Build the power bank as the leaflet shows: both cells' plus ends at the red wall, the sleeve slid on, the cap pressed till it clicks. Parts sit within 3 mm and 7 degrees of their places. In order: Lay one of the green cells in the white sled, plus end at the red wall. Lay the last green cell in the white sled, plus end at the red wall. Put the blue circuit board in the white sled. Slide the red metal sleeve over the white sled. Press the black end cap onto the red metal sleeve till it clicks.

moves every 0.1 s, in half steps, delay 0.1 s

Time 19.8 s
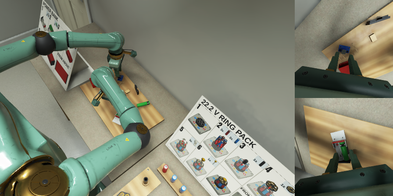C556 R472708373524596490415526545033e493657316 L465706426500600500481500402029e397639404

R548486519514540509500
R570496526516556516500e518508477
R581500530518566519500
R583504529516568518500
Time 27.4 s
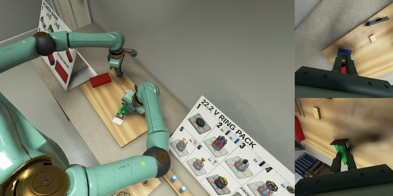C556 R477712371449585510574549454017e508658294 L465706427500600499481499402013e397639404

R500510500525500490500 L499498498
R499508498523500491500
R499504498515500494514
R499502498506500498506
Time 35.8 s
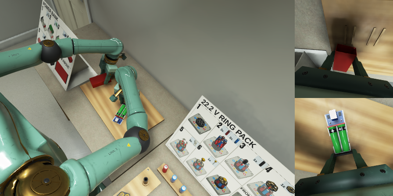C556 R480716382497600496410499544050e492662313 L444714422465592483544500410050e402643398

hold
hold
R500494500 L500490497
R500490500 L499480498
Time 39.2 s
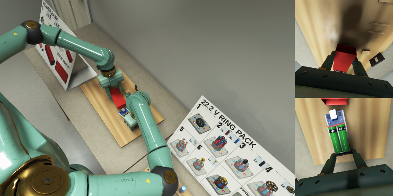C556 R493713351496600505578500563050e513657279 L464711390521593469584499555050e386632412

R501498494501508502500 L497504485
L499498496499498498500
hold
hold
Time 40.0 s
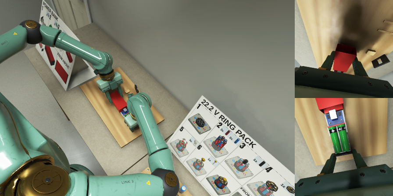C556 R493713350496600506580500560050e513657278 L465711386522592469581500559050e386631412

L506498491
L503498493
hold
hold
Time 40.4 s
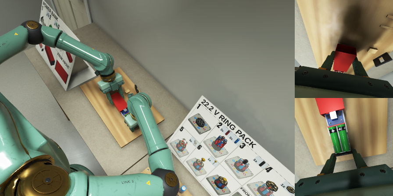C556 R493713350496600506580500560050e513657278 L466711385522592469581500559050e387631411

hold
hold
R500498500500502500500
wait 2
L501498494500500500500
L506498488
L512498479
L519498472
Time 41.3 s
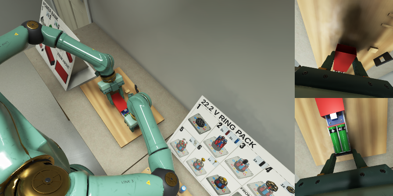C556 R493713350496600505580500560050e513657278 L468711383522592469581500559050e389631411

L528498463
L533498454
L537498452
R499500498 L535500453e541498471
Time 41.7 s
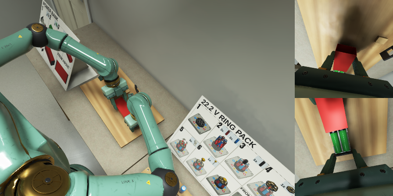C556 R493713350496600505580500560050e513657278 L473711375522592469581500559050e397632406

R499502498 L530502459
R499504498 L524504468
R498510501 L515510479
R498514501 L508514487
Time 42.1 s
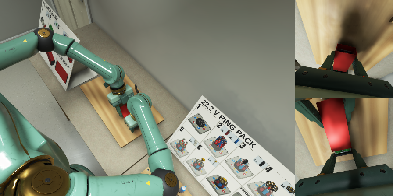C556 R493715350496600506581500559050e513658278 L480712367522593469581501559050e403633400

R500512500 L503512493
R499506498 L500506497502500499516
L500504497502500499500
hold
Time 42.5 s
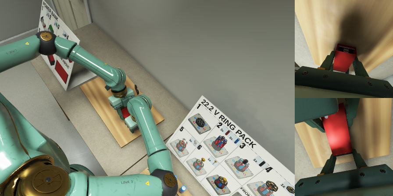C556 R493716350496600506581500559050e512659278 L480714366523592469581500559066e403634400

hold
hold
hold
L499488498
L499476498
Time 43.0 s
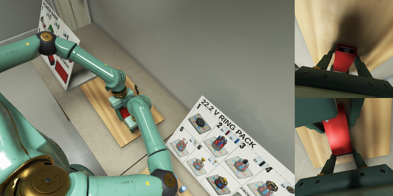C556 R493716350496600506581500559050e512659278 L480714366523592469581500559066e403634400

L500464503502502499500
L501456509503508498500
L501466519511524495500
L505484531519542492500
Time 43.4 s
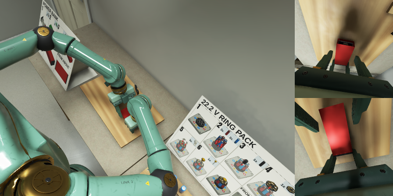C556 R493716350496600506581500559050e512659278 L480706368522593471586495552066e402629401

L507494544525560490500
L507498554531572488500
L508500559533578488500
L509500560533580491500
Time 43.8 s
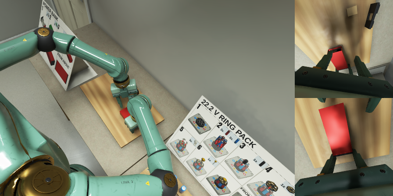C556 R493716350496600506581500559050e512659278 L482705379519596481598481500066e403631400

L508500559533582494500
L509500557531582495500
L509502557529582499500e517506483
L508504559528580502500
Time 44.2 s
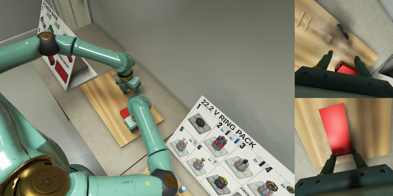C556 R493716350496600506581500559050e513659278 L485706392515599492577484438066e406634397

L508502556527576503500
L508504549522568504500
L505504534517550503500
L504502519511530502500
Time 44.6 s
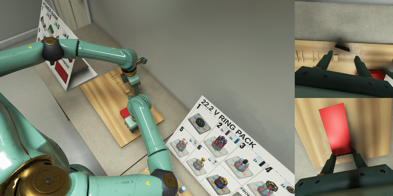C556 R493716350496600506581500559050e513659278 L487707402512599502538497407066e409637393

L503500510506514501500
hold
hold
L499498498
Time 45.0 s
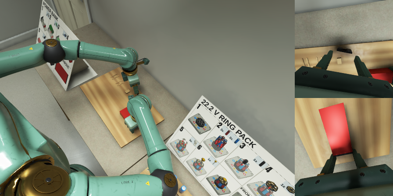C556 R493716350496600506581500559050e513659278 L487707404512599503532499405066e410637392

hold
hold
L500508500500498500500
L502520499502496499500
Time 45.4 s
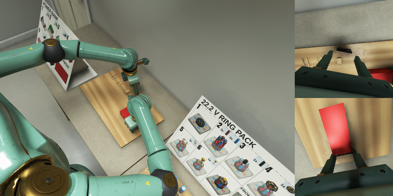C556 R493716350496600506581500559050e513659278 L487708404512599504532500405066e410637392

L500528497502496499500
L499532498500498500500
L500528500
L500520500
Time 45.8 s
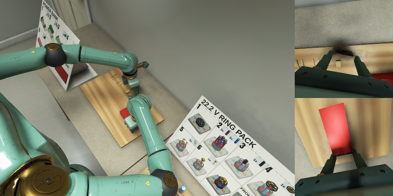C556 R493716350496600506581500559050e513659278 L487715404512599504534500406066e411641389

L500510500
hold
hold
L499498498500500500469
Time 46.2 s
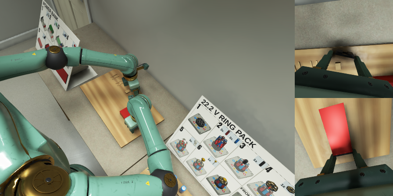C556 R493716350496600506581500559050e513659278 L487716404512599504534500406066e411642389

hold
L500500500
hold
hold
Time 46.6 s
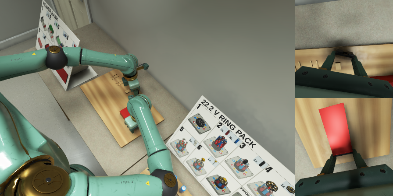C556 R493716350496600506581500559050e513659278 L487715404512599504534500406050e412642389

hold
L499486498
L499472498
L500466500
L500470500
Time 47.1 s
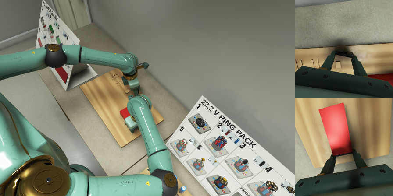C556 R493716350496600506581500559050e513659278 L487712403512599504534500406050e410640391

L500482500
L500492500
hold
hold
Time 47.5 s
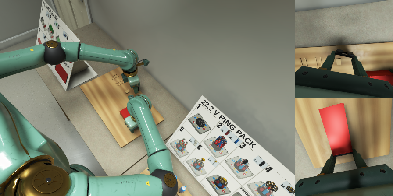C556 R493716350496600506581500559050e513659278 L487709403512599504534500406050e410638392

L495500494500508500500
L492500486501520502500e493492510
L486498473500538503500e487490517
L479498461498556504500
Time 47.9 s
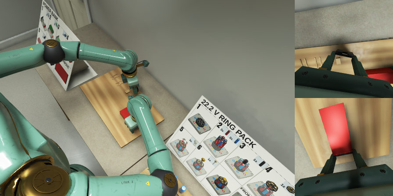C556 R493716350496600506581500559050e513659278 L486709401512599504523501403050e408637394

L472500451500570503500
L467500445500576503500
L469500443498580504500
L469500443497580502500
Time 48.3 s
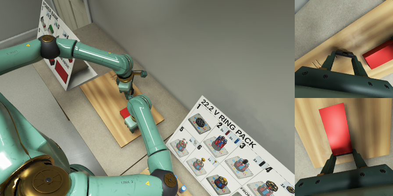C556 R493716350496600506581500559050e513659278 L480708391510599498470501405050e403638399

L471502447497574500500
L473506453499566498500
L480522465499550498500
L488532477497532500500e498518497
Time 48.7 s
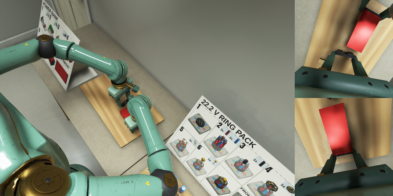C556 R493716350496600506581500559050e513659278 L473711379508599491423501436050e399642401

L493530487498514501500
L498522497500504500500
L500512500
hold
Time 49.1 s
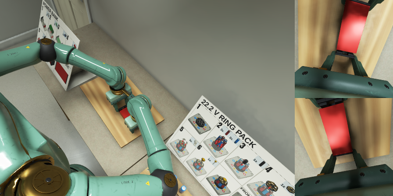C556 R493716350496600506581500559050e513659278 L472715378507599490419500442050e399644401

hold
L499502498
R500500500 L498500497500498500500
L498500494500496500500
L500498493
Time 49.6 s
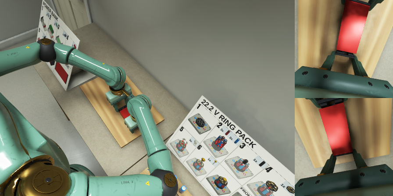C556 R493716350496600505581500559050e513659278 L472715377508599490419501441050e399644401

L503498490
L506498491
L507500493
L507500493
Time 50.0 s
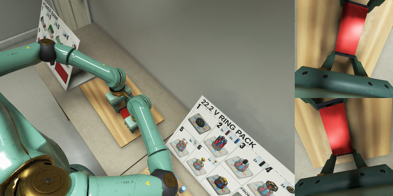C556 R493716350496600505581500559050e513659278 L473715376507599490419500441050e400644400

R495500504
R494500505503500500500 L506498491
R493500507 L507498490
R491500509 L508498487
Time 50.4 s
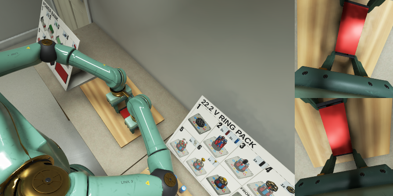C556 R494716350497600505581500559050e513659278 L473715376507599491419500441050e401644400

R490500510 L509500486
hold
R488500511
hold
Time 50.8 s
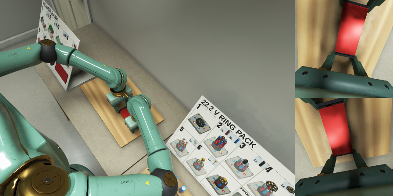C556 R493716350497600505580500559050e512659278 L473715376507599491419500441050e401644399

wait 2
R493500507
L505498489
R495500506 L503498490
R495500504 L503498493
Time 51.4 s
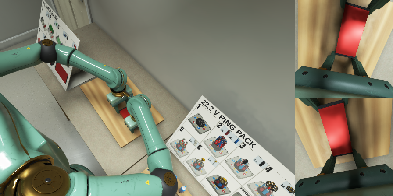C556 R493716350497600505581500559050e513659278 L473715376507599491420500440050e401644399

R498500501 L501498494
R500500500 L499500496
L499500498
R502500499 L497500500
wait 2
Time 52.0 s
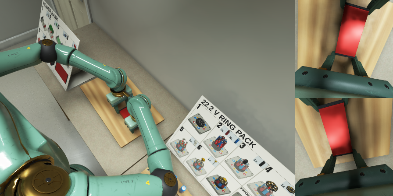C556 R493716350496600505580500560050e513659278 L473715375507599491420500440050e401644400

R502500499501502502516 L498500501500502500516
hold
R499500498503500500500
L499498498
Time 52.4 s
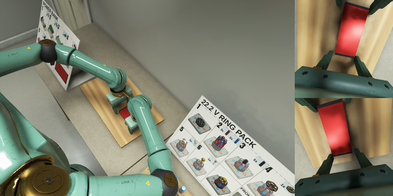C556 R494716350496600505580500559066e513659278 L473715376507599491419500441066e401644400

R497498500 L499496498
R500490500 L500490500
R500480500 L500480500
R500462497 L498462501
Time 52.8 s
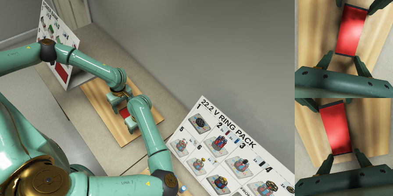C556 R493713350496600506580500559066e513658277 L473712376507599491419500441066e400643400

R502446496 L497446502
R505440494 L495440506
R511444487 L491444511
R513458481 L487458517
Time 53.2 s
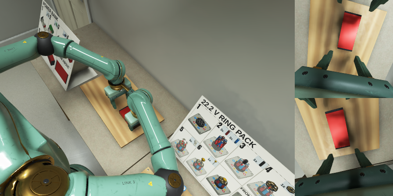C556 R495702348496600506580499559066e516651276 L472701377507599491419501441066e399636403

R513474481 L484474519
R509488486 L488490514
R507496493 L491498509
R504500495 L495500504
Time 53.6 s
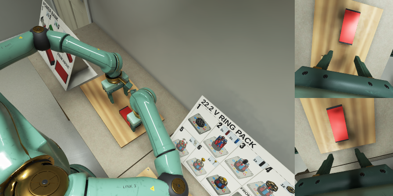C556 R497699345496600506580500559066e518648273 L469698380507599491419500441066e396634406

R500500497
hold
hold
hold
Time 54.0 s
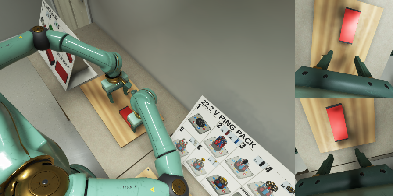C556 R497699345496600506580500559066e518648273 L469698381507599491419500441066e396634406

hold
hold
hold
hold
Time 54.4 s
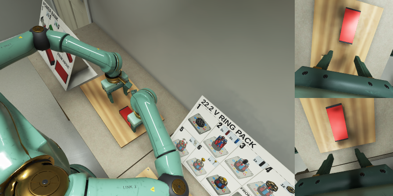C556 R497699345496600506580500559066e518648273 L469698381507599491419500441066e396634406

done
